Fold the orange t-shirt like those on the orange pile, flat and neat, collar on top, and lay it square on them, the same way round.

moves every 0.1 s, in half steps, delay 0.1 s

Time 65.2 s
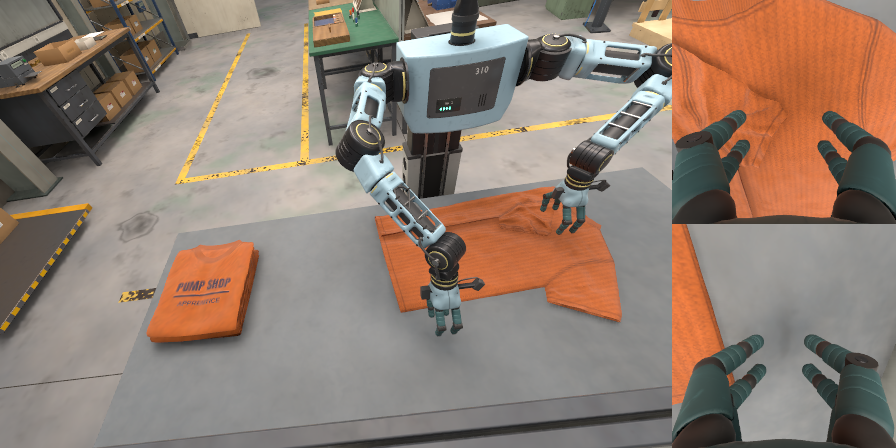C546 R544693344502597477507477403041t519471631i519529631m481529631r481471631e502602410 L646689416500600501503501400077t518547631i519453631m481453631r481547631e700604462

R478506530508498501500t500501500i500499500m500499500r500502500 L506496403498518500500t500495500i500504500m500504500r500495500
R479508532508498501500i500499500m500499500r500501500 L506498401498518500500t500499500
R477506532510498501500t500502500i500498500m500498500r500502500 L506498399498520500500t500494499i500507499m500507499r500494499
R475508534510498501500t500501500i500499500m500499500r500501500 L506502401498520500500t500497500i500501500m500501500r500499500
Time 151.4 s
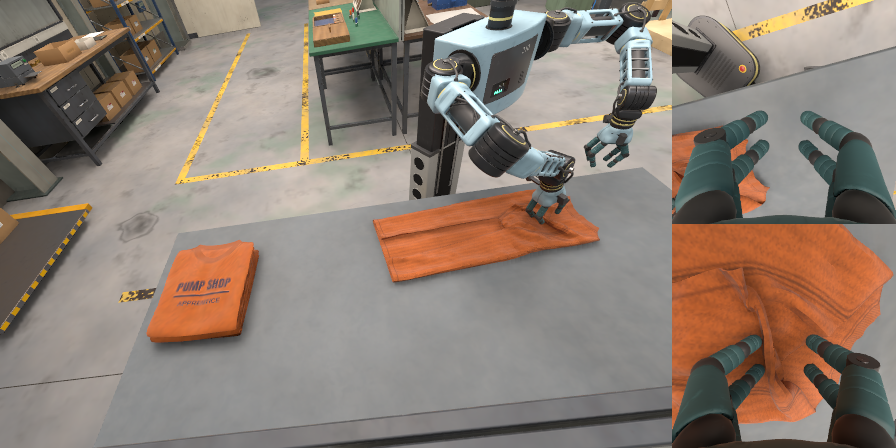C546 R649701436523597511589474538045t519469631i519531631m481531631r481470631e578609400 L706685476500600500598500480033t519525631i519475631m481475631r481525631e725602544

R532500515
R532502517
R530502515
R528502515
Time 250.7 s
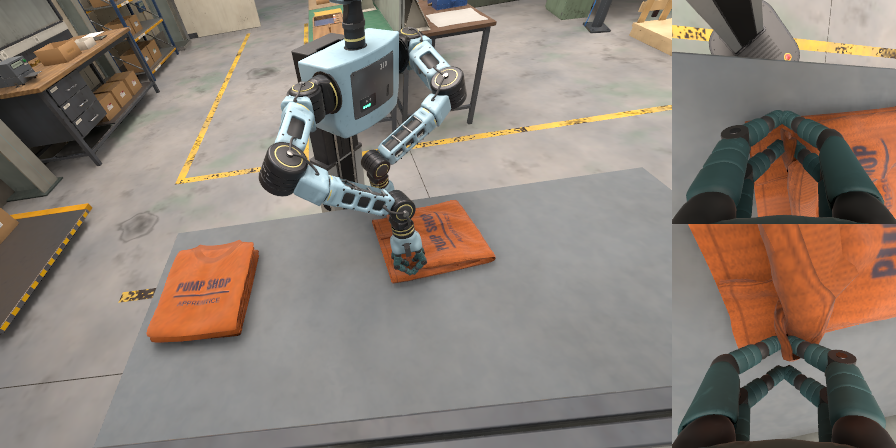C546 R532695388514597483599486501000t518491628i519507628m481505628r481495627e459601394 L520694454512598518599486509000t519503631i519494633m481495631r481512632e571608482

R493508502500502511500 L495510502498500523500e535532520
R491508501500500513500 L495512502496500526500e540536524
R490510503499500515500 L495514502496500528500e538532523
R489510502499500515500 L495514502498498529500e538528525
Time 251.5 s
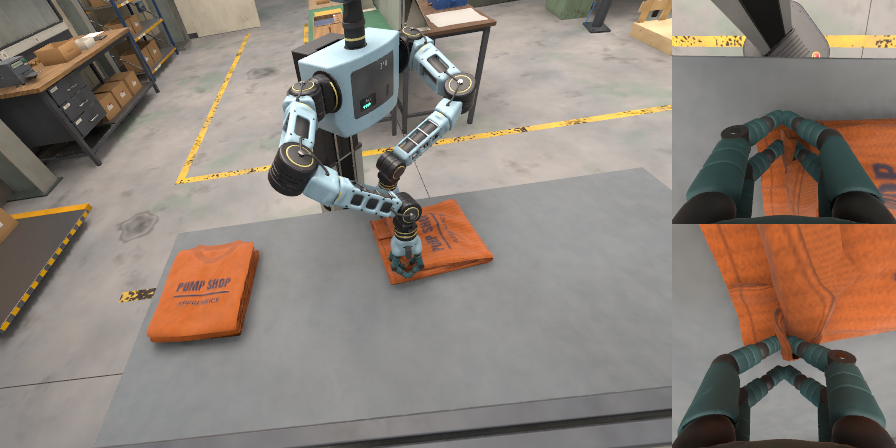C546 R528698388501598482600499501000t518491628i519507628m481505628r481495627e465601394 L518698453486598516599512509000t519503631i519494633m481495631r481511632e582616488

R492500504t500510496i500483491m500485492r500515492 L491500501t500509500i500495498m500494500r500500499
R490500503t500508497i500486493m500488494r500512494 L490500503t500506500i500496499r500499499
R491498501t500505499i500490496m500493497r500507497 L490500503t500510501i500491500m500490500r500505500
R491498501t500497501i500502500m500504501r500496501 L493500502t500506500i500494500m500492499r500504499
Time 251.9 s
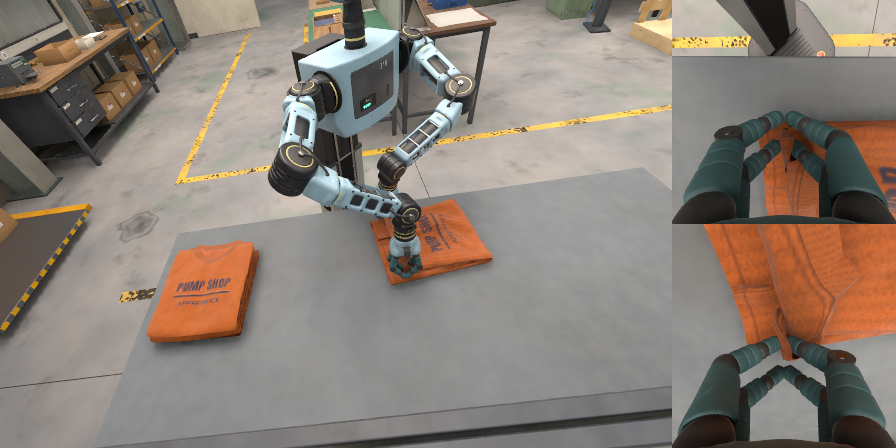C546 R527699388500598482600500501000t518491629i519507629m481506628r481494628e464601394 L516698453485597516599514509005t519511631i519490631m481488631r481512631e581617488

R493498502t500491502i500510502m500512503r500489503 L493500502t500507500i500492500m500492499r500508499
R493498502t500490502i500512502m500512503r500488503 L493498502m500496500r500505500
R493498502t500490502i500513502m500512502r500489502 L493498502t500505500i500494500m500496500r500505500
R493498502t500494501i500508501m500508501r500492501 L493498502t500506500i500494500m500495500r500505500
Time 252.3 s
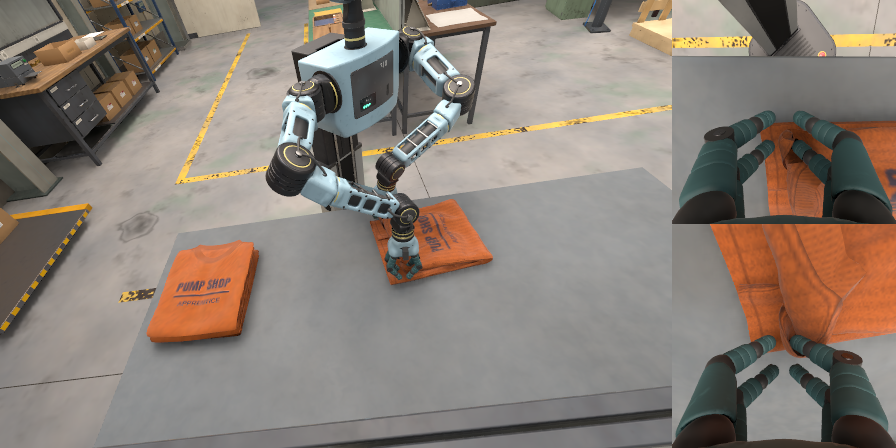C546 R526699387500598482600500501020t518481631i519518631m481517631r481483631e463601394 L515698453485597516599514509020t519518631i519482631m481481631r481519631e580617488

R493498502t500495500i500506500m500506500r500493500 L493500502i500495500
R493498502t500496500i500505500m500506500r500494500 L493500502t500505500i500494500m500495500r500505500
R493498502t500496500i500504500r500495500 L493500502m500496500r500504500
R491498501t500495500i500505500m500506500r500494500 L493498502t500505500i500495500m500495500r500506500
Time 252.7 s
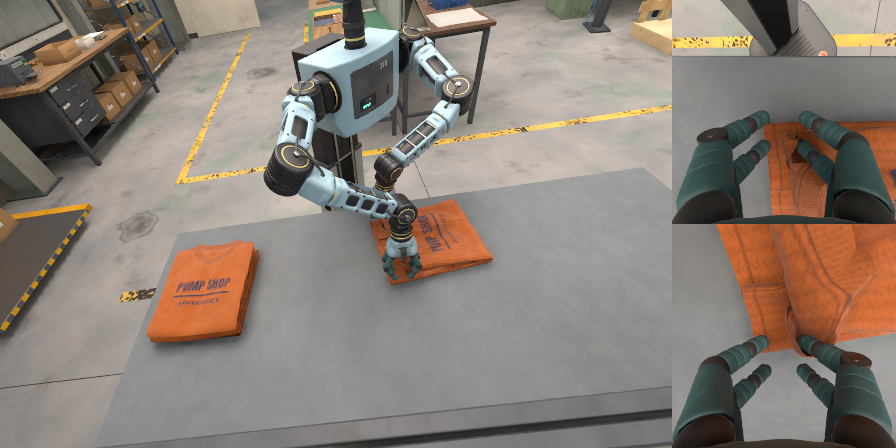C546 R525699387500598483600500501032t518476631i519524631m481524631r481476631e462601394 L514698453485597516599514509032t519524631i519476631m481476631r481524631e579617487

R491500501i500504500r500496500 L492498504
R491500501t500495500i500505500m500505500r500495500 L492498504t500505500i500495500m500495500r500506500
R493500502i500504500 L490500503
R493498502t500495500i500506500m500505500r500495500 L491500501t500505500i500495500m500495500r500505500
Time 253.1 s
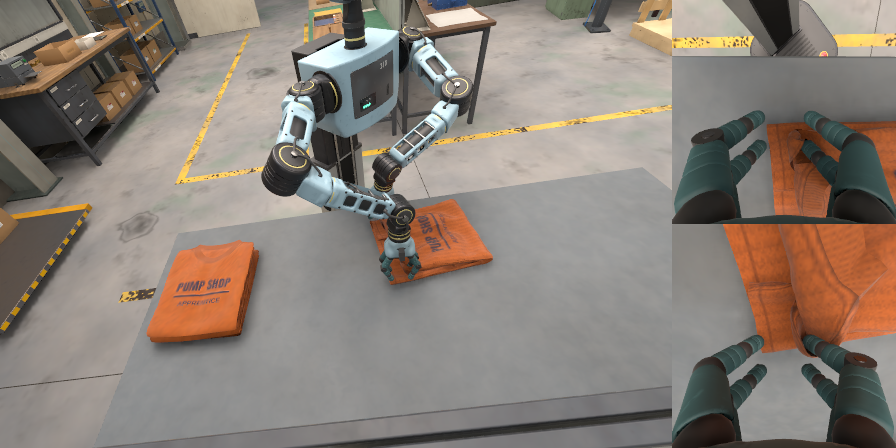C546 R523699387500598482600500501042t518470631i519529631m481529631r481471631e460601394 L513698453485597516599514509042t519530631i519471631m481471631r481529631e578617487

R493498502 L493500502i500496500
R493498502 L493498502
R495498502
R497498503
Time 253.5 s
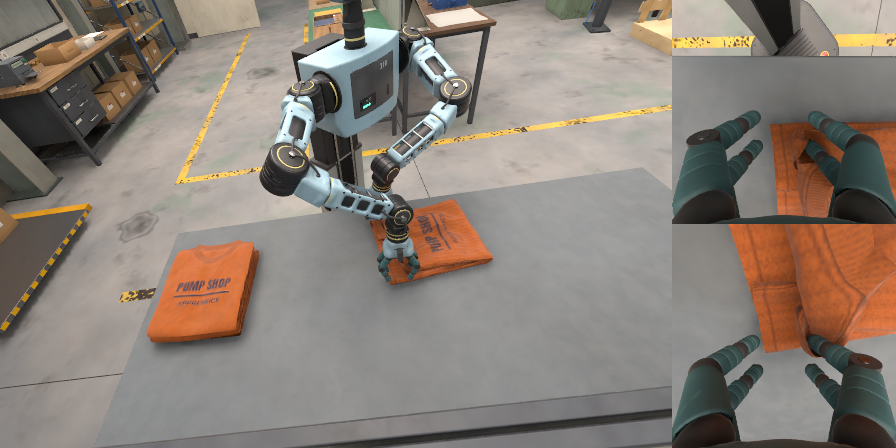C546 R522699387500598482600500501049t518467631i519533631m481532631r481468631e459601394 L511698453485597516599514509049t519533631i519468631m481468631r481532631e577617487

L499500502
hold
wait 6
R505490504 L507490505
R511480504 L511482504
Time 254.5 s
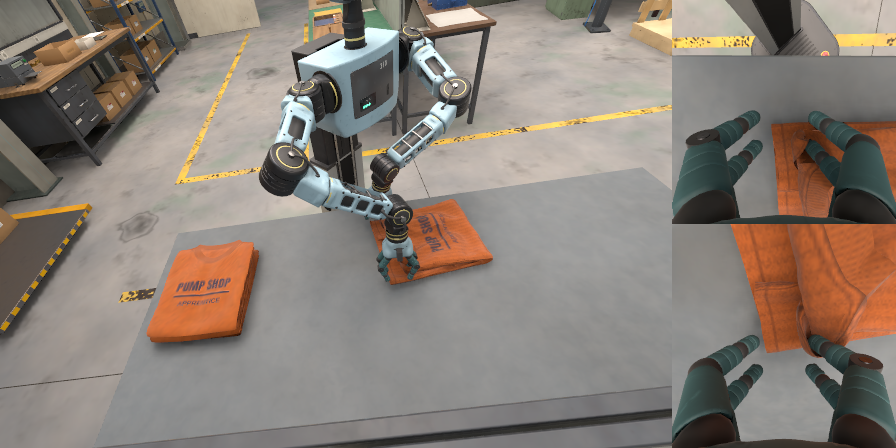C546 R522699387500598482600500501050t518467631i519533631m481533631r481467631e459601394 L511698453485597516599514509049t519533631i519467631m481468631r481532631e577618486

R516474504 L518474504
R518470504 L518472504
R513466505504498500500 L513472505498500499500
R506462507506496500500 L509474504498502499500
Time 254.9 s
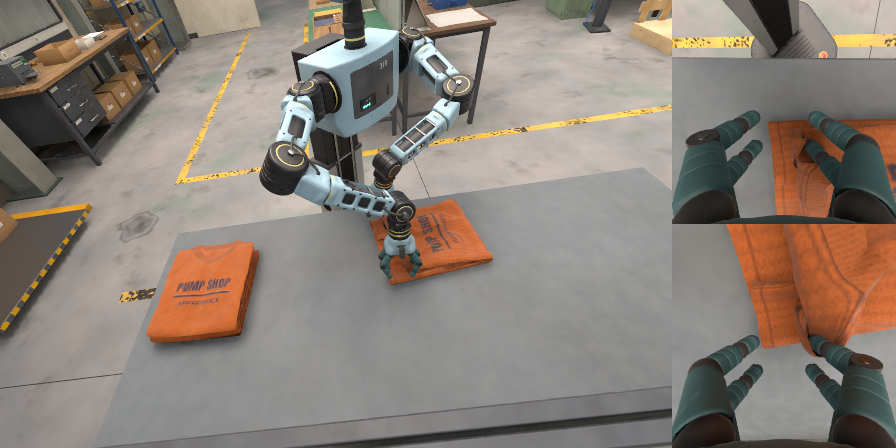C546 R525695387500598482600500501050t518467631i519533631m481533631r481467631e460599394 L514694453485597516599514509049t519533631i519467631m481468631r481532631e581615487

R497456507510494502500 L505474504496502499500
R492452510513492500500 L507474505497504497500
R487450517515492501500 L511472506497504497500
R483450523515492501500 L517470506497504497500
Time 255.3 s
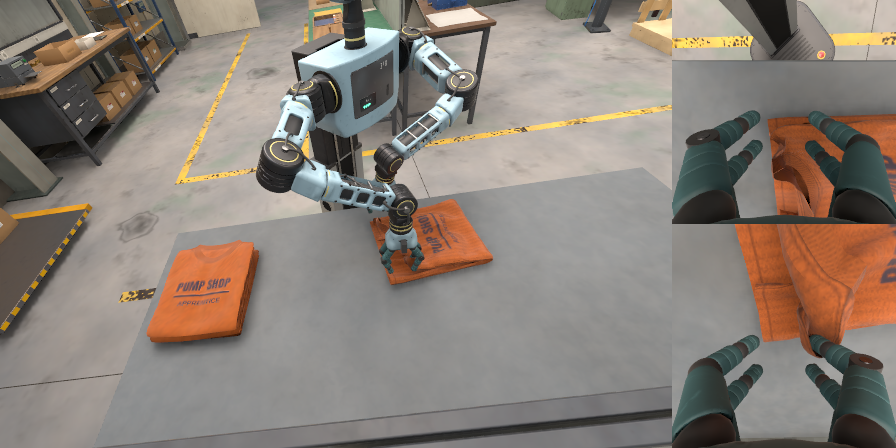C546 R524689388500599487600500504050t518467631i519533631m481533631r481467631e457598394 L515691453486598515599513508049t519533631i519467631m481468631r481533631e582613487

R476454529515492501500 L525468507497504497500
R473458532515490501500 L531468508495504496500
R472466534513492500500 L540468508495506496500
R474474531510492502500 L547470511495506496500
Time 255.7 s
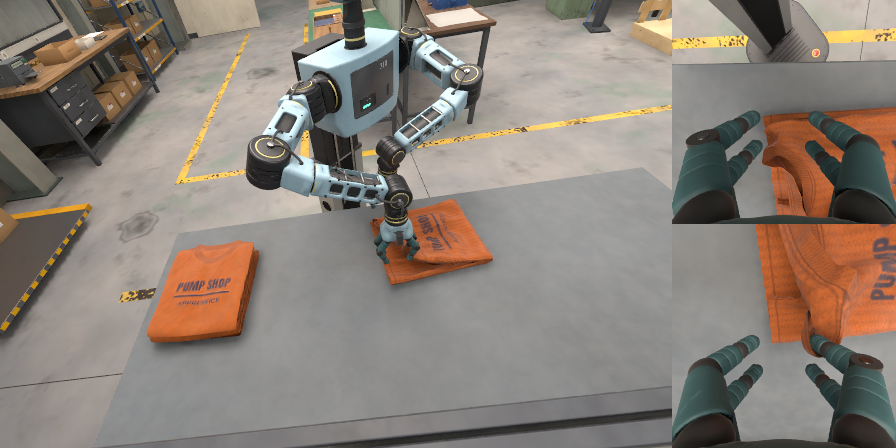C546 R521681392501600495600500508050t518467631i519533631m481533631r481467631e451596396 L518686454488598513599512505049t519533631i519467631m481468631r481533631e585609488

R483484523 L559472514495506496500
R491490514 L569474515495506496500
R497496507502500501500i500499500 L579476517495506496500
L589478519495506496500
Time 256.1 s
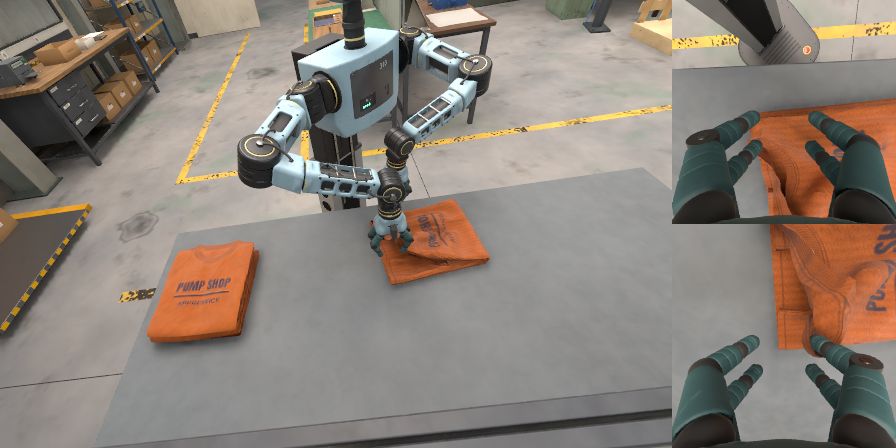C546 R518678396500600500599500512050t518467631i519534631m481533631r481467631e446595397 L529681456491599510600509501049t519533631i519467631m481468631r481533631e595604494

L597480520495506496500
L607482521496506494500
L615486524496506494500
L623488525496506494500
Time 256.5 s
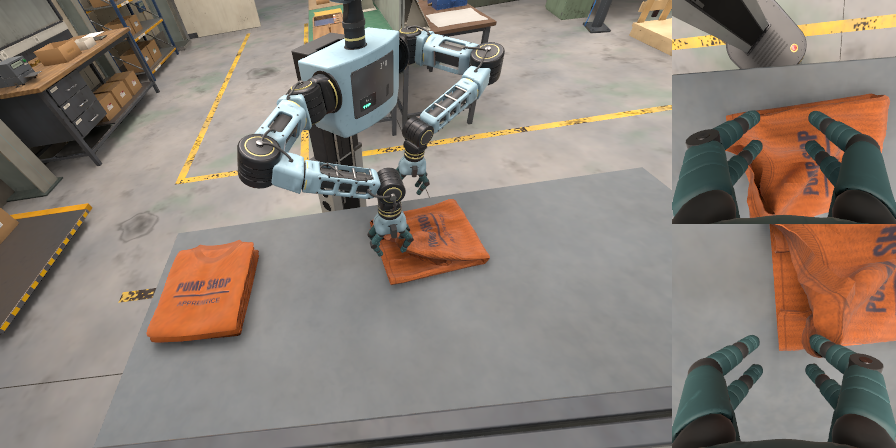C546 R518678396500600500599500512050t518467631i519533631m481533631r481467631e446596397 L545678458493600507600507498049t519533631i519467631m481468631r481533631e605600504

L629492525495506496500
L636494525495506496500
L639496527496506494500
L641498528496504494500
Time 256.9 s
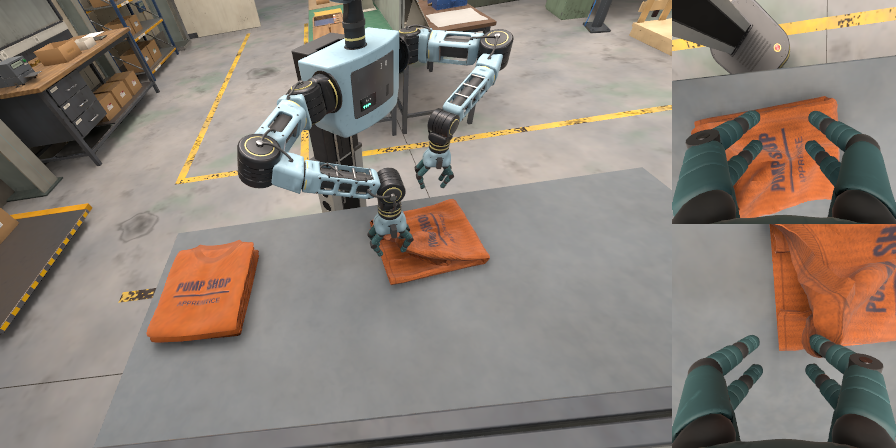C546 R518678396500600500599500512050t518467631i519533631m481533631r481467631e446596397 L563677461495600505600505494049t519533631i519467631m481468631r481533631e612597515

L639500529496504494500e528488583
L637504528496504494500e523488581
Re505494498 L633504527495504496500e514492571
L628506525497504497500
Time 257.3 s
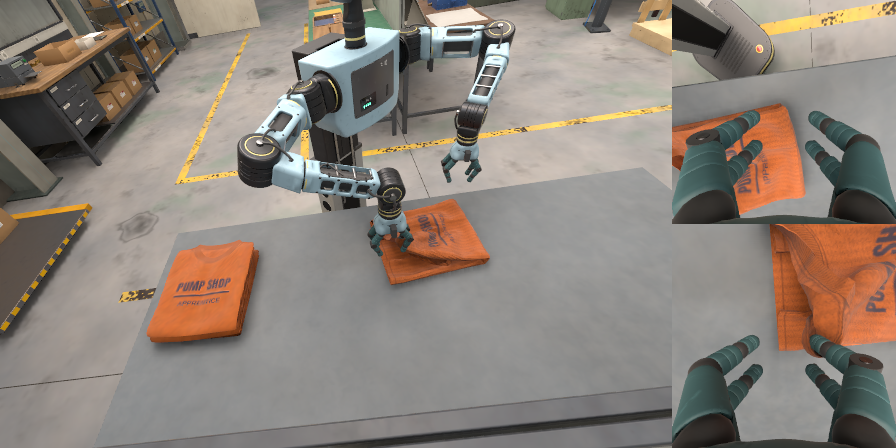C546 R518678396500600500599500512050t518467631i519533631m481533631r481467631e446596397 L589677466498600502600502491049t519533631i519467631m481468631r481533631e619595533

Ri500499501 L617504523497504497500
L603506522
L569504515
Ri500499500 L537502510499500497500
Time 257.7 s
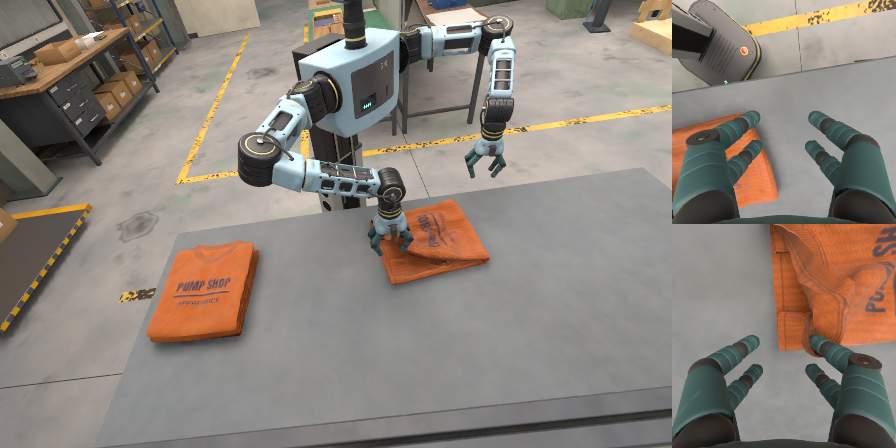C546 R518678396500600500599500512050t518467631i519533632m481533631r481467631e446595397 L608678469499600500599501489049t519533631i519467631m481468631r481533631e620595540

hold
L502498501499500497500
Ri500499499
hold
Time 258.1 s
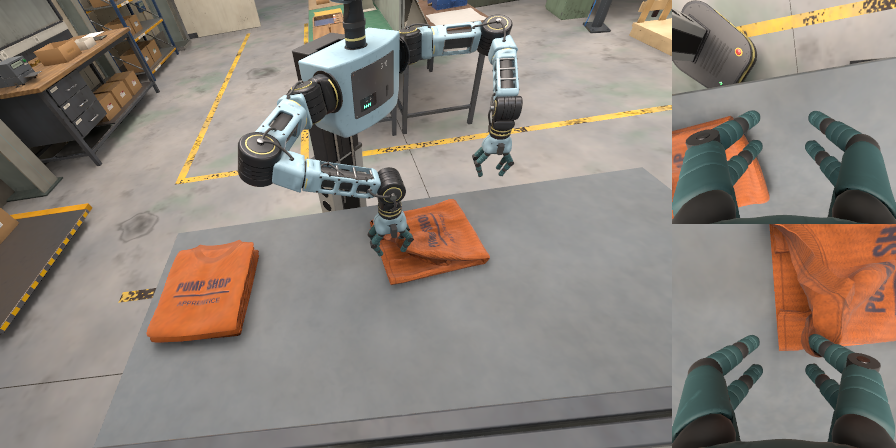C546 R518678396500600500599500512050t518467631i519533632m481533631r481467631e446595397 L611678470500600500599500489049t519533631i519467631m481468631r481533631e620595541

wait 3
Ri500501500
hold
Rt500498500i500503500m500503500r500497500
R496502500500498500500i500503500
R494506498t500496500i500505500m500505500r500495500
R491510495501498498500
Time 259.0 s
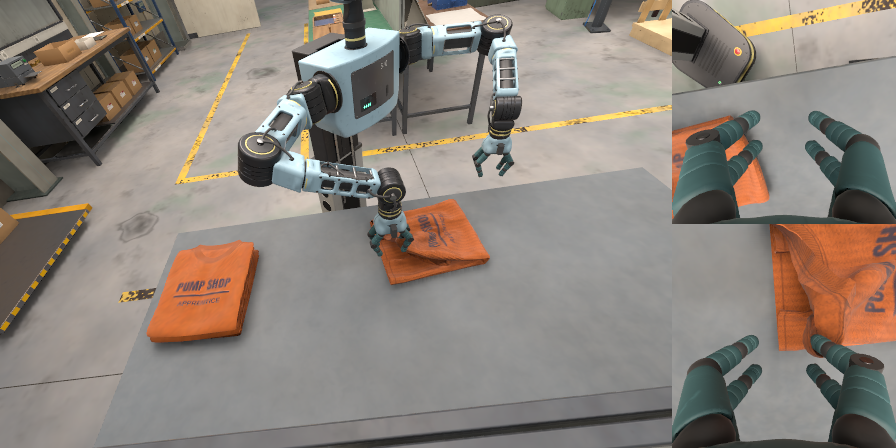C546 R518678396500600500599500512054t518465631i519535631m481535631r481465631e446595397 L611678470500600500599500489049t519533631i519467631m481468631r481533631e620595541

R489512494t500495500i500504500m500505500r500495500
R489514494500500496500
R490516492t500495500i500504500m500505500r500495500
R490516492500500496500
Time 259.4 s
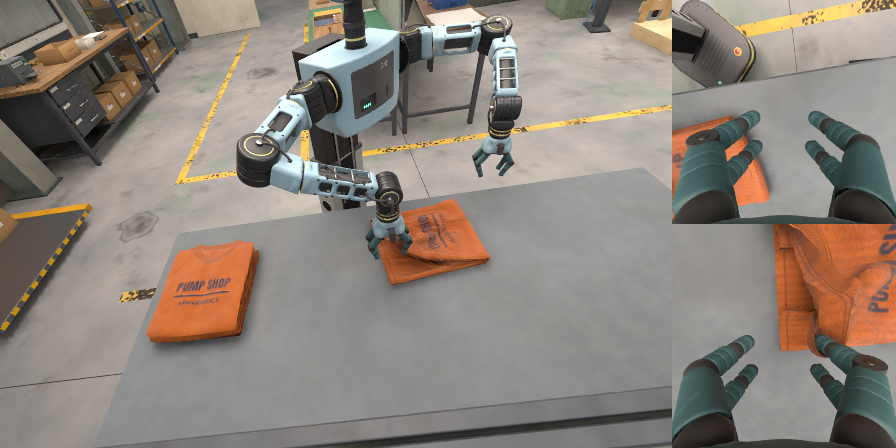C546 R516681395501600500599499513063t518460631i519540631m481539631r481461631e445596398 L611678470500600500599500489049t519533631i519467631m481468631r481533631e620595541

R491518490t500495500i500505500m500505500r500495500
R489518489500500496500t500497500
R489520489500500496500t500496500i500505500m500505500r500495500
R488520491t500497500
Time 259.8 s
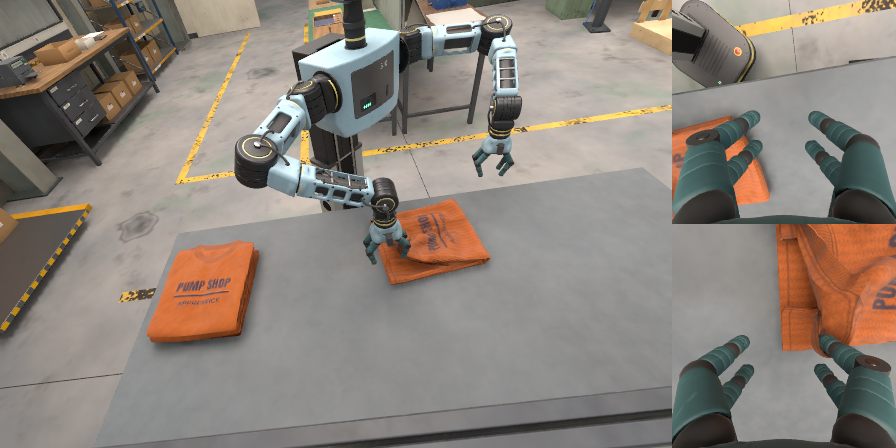C546 R515684393504600500599496513073t518456631i519544631m481544631r481456631e443597398 L611678470500600500599500489049t519533631i519467631m481468631r481533631e620595541

R489520489501500496500t500495500i500505500m500505500r500495500
R489522489501500496500
R489522489502500494500t500495500i500505500m500505500r500495500
R491522490
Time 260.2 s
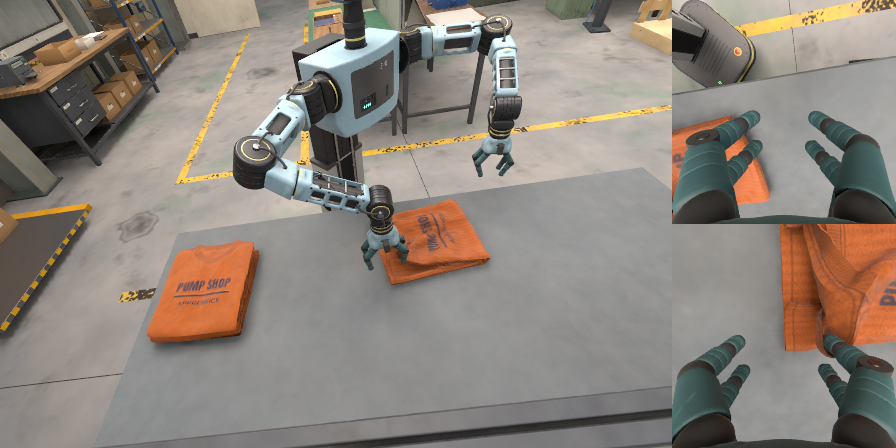C546 R513687391506600501599494513082t518451631i519549631m481549631r481451631e442598399 L611678470500600500599500489049t519533631i519467631m481468631r481533631e620595541

R489522489500500496500t500496500i500505500m500505500r500495500
R489522489500500496500
R489522489500500496500t500496500i500505500m500505500r500495500
R491522490500500496500
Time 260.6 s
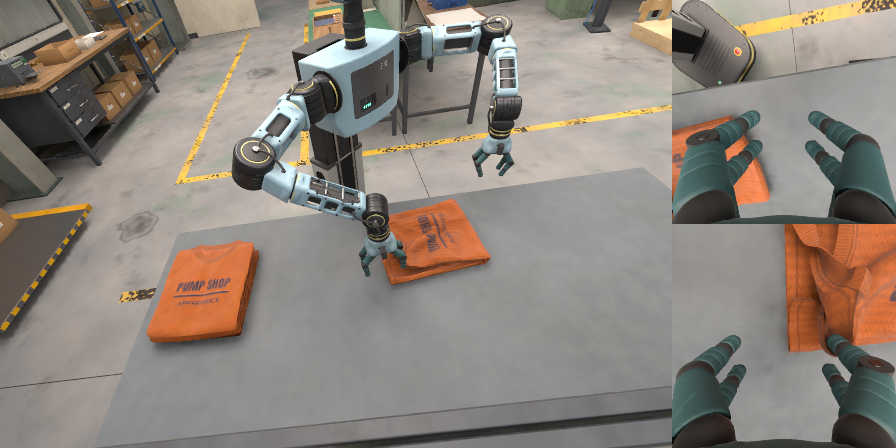C546 R512691389508600502599492513091t518446631i519554631m481553632r481447631e441599399 L611678470500600500599500489049t519533631i519467631m481468631r481533631e620595541

R489522489500500496500t500495500i500505500m500505500r500495500
R491522490500500496500
R491520490500500496500t500495500i500504500m500505500r500495500
R491518490500500496500i500503500
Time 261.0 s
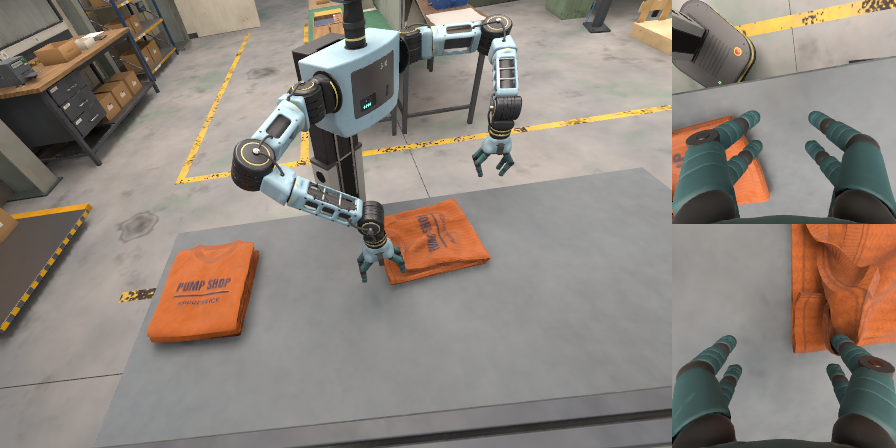C546 R510695387511599502599489513102t518441631i519559631m481559632r481441631e441600399 L611678470500600500599500489049t519533631i519467631m481468631r481533631e620595541

R490518492t500496500i500504500m500504500r500496500
R490516492500500496500r500497500
R490514492t500496500i500505500m500504500r500496500
R491512495
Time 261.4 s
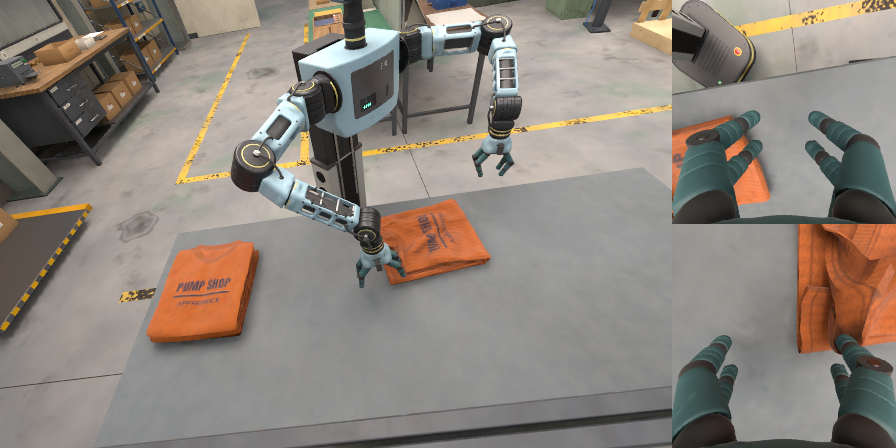C546 R509698385513599502598487513111t518436631i519563631m481563631r481437631e440601400 L611678470500600500599500489049t519533631i519467631m481468631r481533631e620595541

R491512496501500498500i500502500r500498500
hold
hold
hold
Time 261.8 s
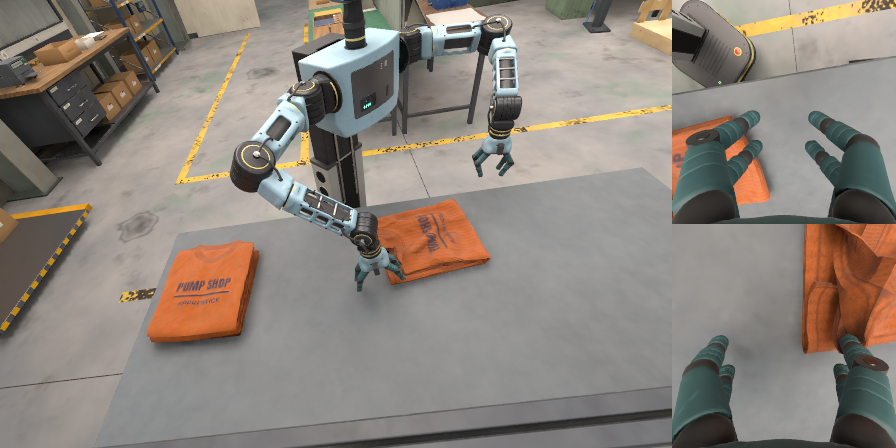C546 R508700384514599502598486513112t518434631i519566631m481566631r481434631e440601400 L611678470500600500599500489049t519533631i519467631m481468631r481533631e620595541

R499498502
R497492501
R497486501
R495480502
R493476502
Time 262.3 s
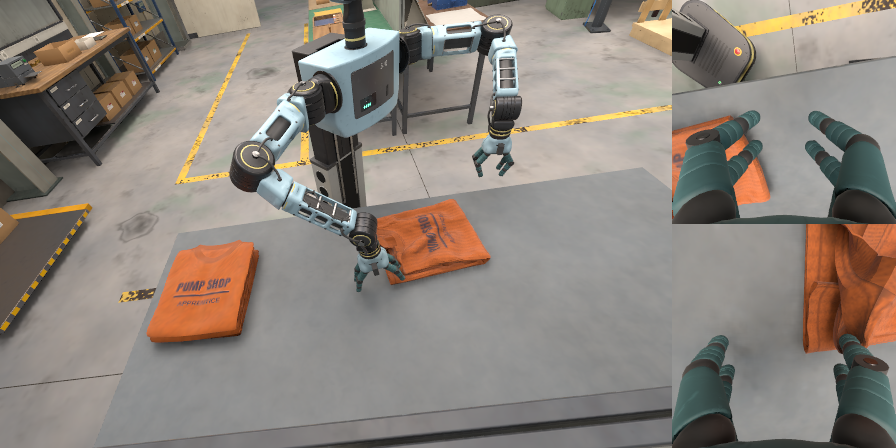C546 R508699384514599502598486513112t518434631i519566631m481566631r481434631e439601400 L611678470500600500599500489049t519533631i519467631m481468631r481533631e620595541

R493472502
R493472502
R493474502
R493478502
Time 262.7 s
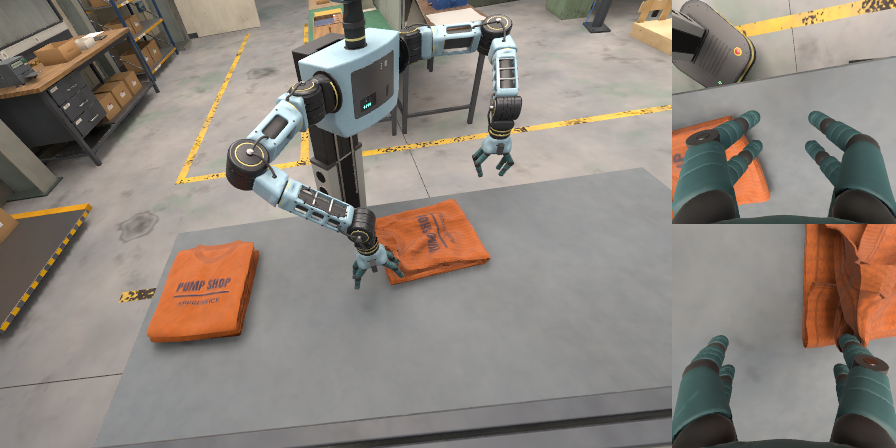C546 R507695384514599502598486513112t518434631i519566631m481566631r481434631e436600401 L611678470500600500599500489049t519533631i519467631m481468631r481533631e620595541

hold
R497492501
hold
hold
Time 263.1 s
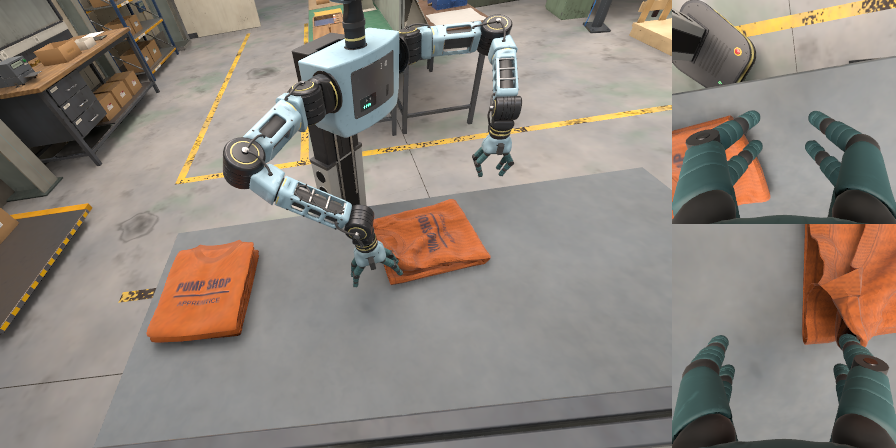C546 R506693384514599502598486513112t518434631i519566631m481566631r481434631e435600402 L611678470500600500599500489049t519533631i519467631m481468631r481533631e620595541

hold
hold
hold
hold
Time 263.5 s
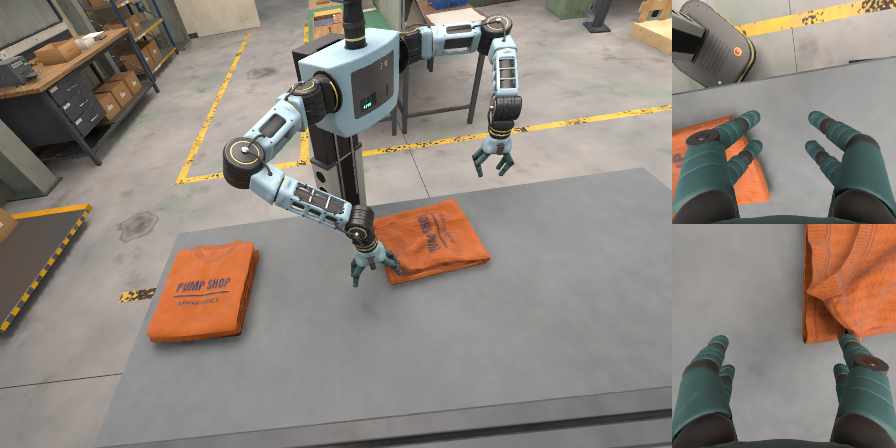C546 R506693384514599502598486513112t518434631i519566631m481566631r481434631e435600402 L611678470500600500599500489049t519533631i519467631m481468631r481533631e620595541

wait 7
R497504501501500498500
R496510500500500496500
R494518500500500494500
R494522498500500494500
R493526497501500492500
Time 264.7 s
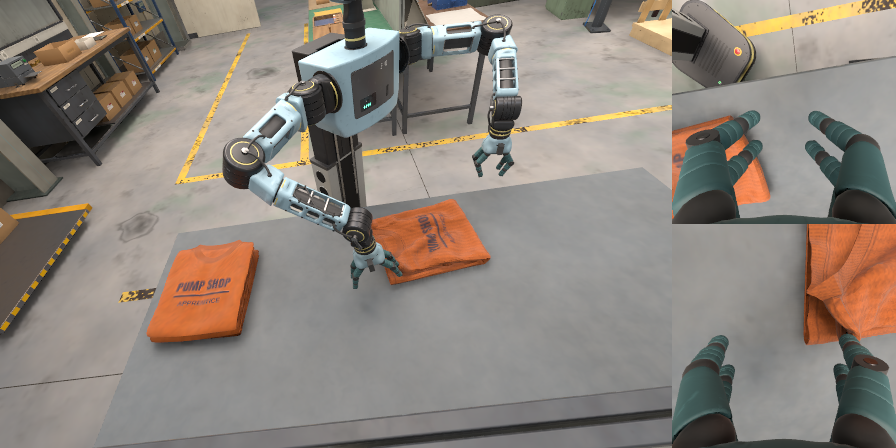C546 R505695383516599502598483513112t518434631i519566631m481566631r481434631e434600403 L611678470500600500599500489049t519533631i519467631m481468631r481533631e620595541

R493528497501500492500
R493528497499500491500
R492526499499500491500
R492524499501500492500
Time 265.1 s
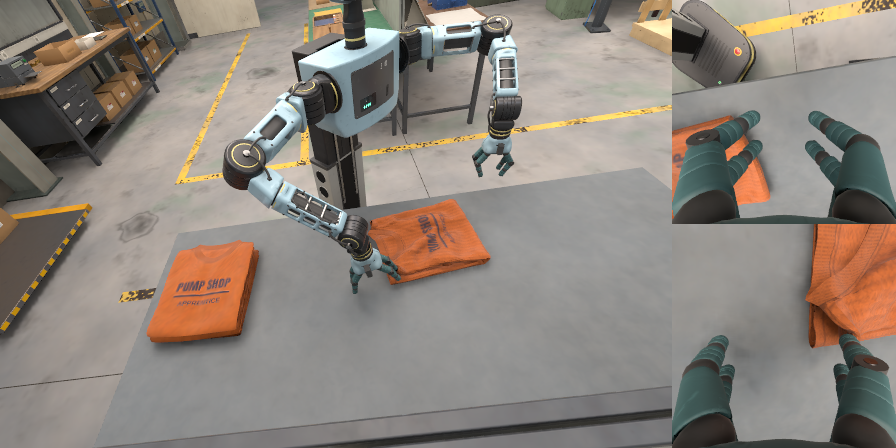C546 R504700383521598503597479513112t518434631i519566631m481566631r481434631e434601403 L611678470500600500599500489049t519533631i519467631m481468631r481533631e620595541

R492520499500500494500
R492512499
R487504500
R484498498
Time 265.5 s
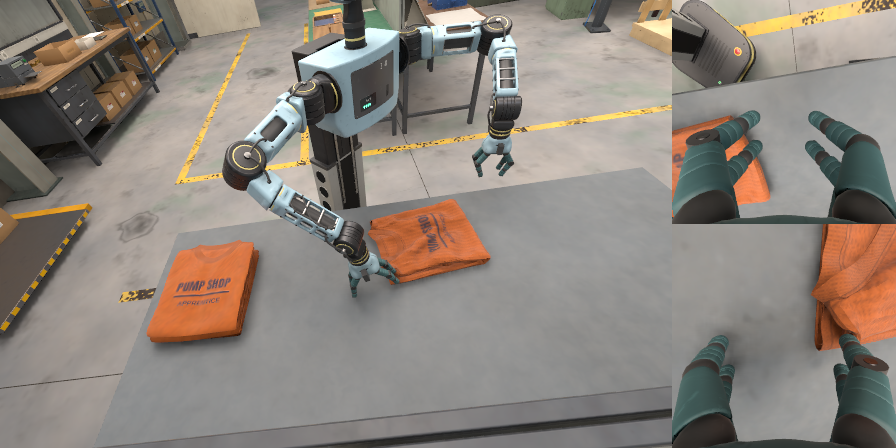C546 R503703382524597503596476513112t518434631i519566631m481566631r481434631e434602403 L611678470500600500599500489049t519533631i519467631m481468631r481533631e620595541

R480496497
R477496498
R477496498
R479496499
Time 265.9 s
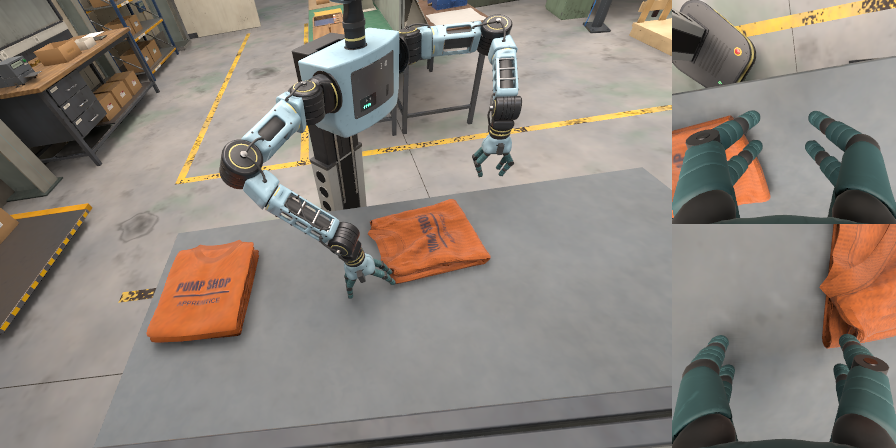C546 R500702382524597503596476513112t518434631i519566631m481566631r481434631e432601404 L611678470500600500599500489049t519533631i519467631m481468631r481533631e620595541

R482496497
R487496500
hold
hold
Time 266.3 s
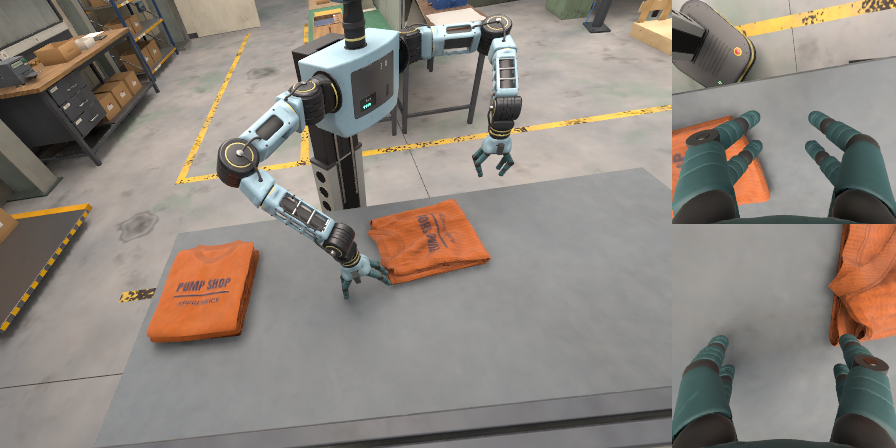C546 R497702381524597503596476513112t518434631i519566631m481566631r481434631e430601406 L611678470500600500599500489049t519533631i519467631m481468631r481533631e620595541

R499498502
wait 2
R507482505500500504500t500503500i500496501m500496501r500504501 L496498500
R515466510500500511500t500508502i500489503m500489503r500512503 L490498498500498500500t500499500
R525446514498500516500t500503501i500495502m500495502r500505502 L487496495499498502500
R530436516496502522500t500510503i500484504m500483504r500516504 L485496494499496502500i500502500m500501500r500499500
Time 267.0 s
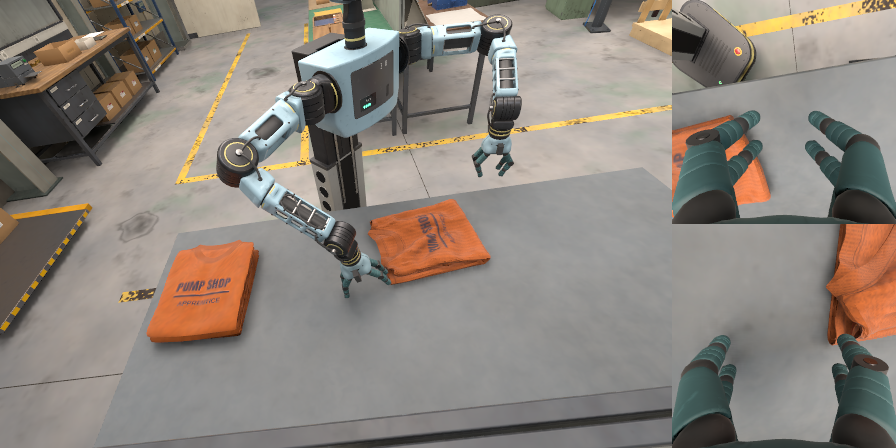C546 R498699382521598503597479513105t518439632i519560633m481560633r481440633e430601405 L610678469500600500599500490049t519533631i519467631m481468631r481533631e620595540

R532428516495500524500t500499499i500502499m500502499r500498499 L483494494499496502500i500501500
R532428518496500526500t500506501i500491501m500491501r500510501 L481494493501496503500t500499500i500502500
R530432518498500523500t500497497i500506496m500507496r500494496 L479494492501496503500i500501500
R529442515497500520500t500500498i500504497m500504497r500497497 L478494490500494504500i500500499
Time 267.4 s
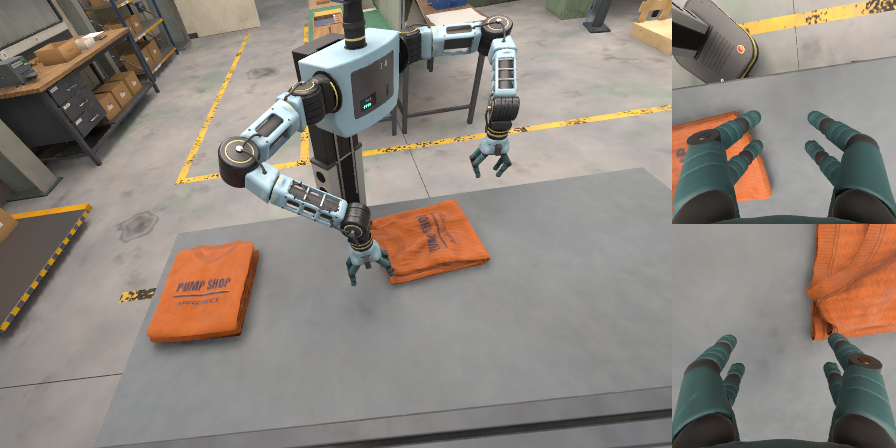C546 R503688384508600501599492513095t518443633i519554634m481554634r481447634e433599403 L607677468499600500600501492047t519532631i519468631m481468631r481532631e619595539

R530456516499500515500t500499498i500504497m500504497r500497497 L476494489i500499500
R535468515t500503500i500499499m500499499r500501499 L476492489499494504500t500499500i500502500m500501500r500499500
R542474518500500504500t500504499i500497499m500497499r500504499 L474492490499494502500i500500501
R550476521t500504500i500496500m500496500r500505500 L474492490499494502500t500499500i500501500
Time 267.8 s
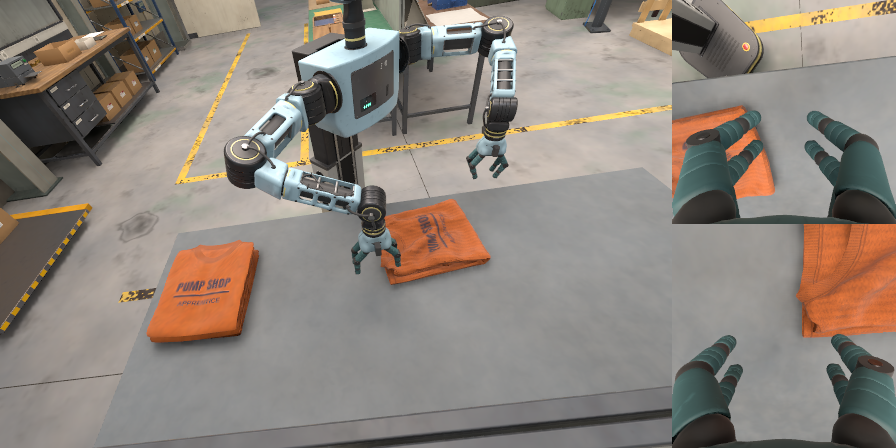C546 R508681386500600500599500513097t518443631i519557631m481557632r481444631e439598400 L604676466497600500600503495046t519531631i519469631m481468631r481532631e619595536

R559476524499500502500t500504500i500496500m500496500 L473492488499494504500
R566476525499500504500t500506500i500495500m500496500r500505500 L473492488499494504500
R574476526499500504500m500496500 L473492488500494504500
R579476528500500504500t500505500i500496500m500496500r500505500 L473492488500494504500t500499500i500501500m500501500
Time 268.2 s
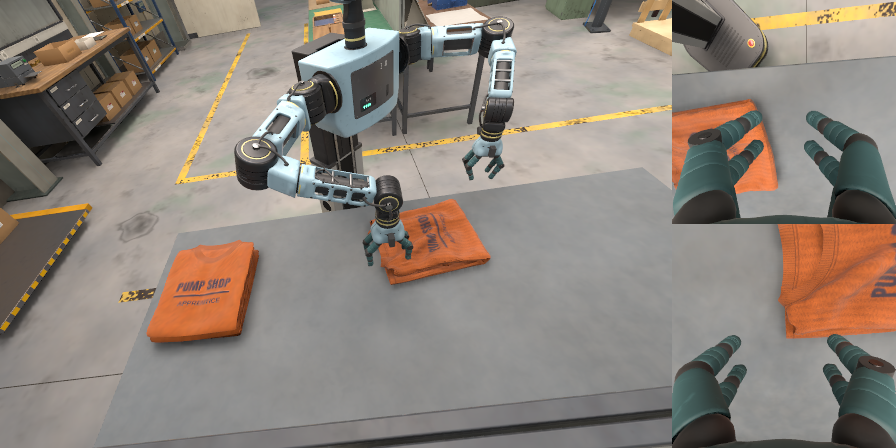C546 R516678389498600500599502512088t518448631i519553631m481553631r481449631e445597397 L600675464496600500600504498045t519531631i519470631m481469631r481531631e619595535

R585476530t500504500i500495500m500496500r500504500 L473492488500494504500i500501500r500499500
R589476531499500504500t500505500i500495500m500496500r500505500e594490482 L473492488499494504500
R592478533499500504500t500504500i500495500m500496500r500504500e602490489 L473492488499494504500
R597480532499500504500t500505500i500495500m500496500r500505500e605492495 L473492488499494504500t500499500i500501500m500501500
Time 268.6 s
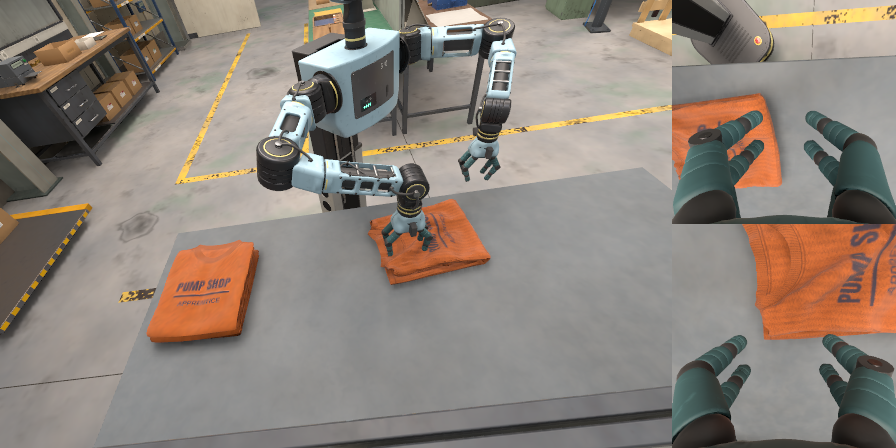C546 R530674393496600500599504512077t518454631i519547631m481549631r481454631e459597394 L596674461493600500600507501044t519530631i519470631m481469631r481531631e618595532

R601482532i500495500m500496500r500504500e606494502 L473492488499494504500i500501500r500499500
R604484531499500502500t500505500i500495500m500496500r500505500e608496509 L473492488501494503500
R606488531499500502500i500495500m500496500r500504500 L473492488501494503500m500501500r500499500
R604490531499500504500t500505500i500495500m500496500r500505500 L475492488501494503500r500499500
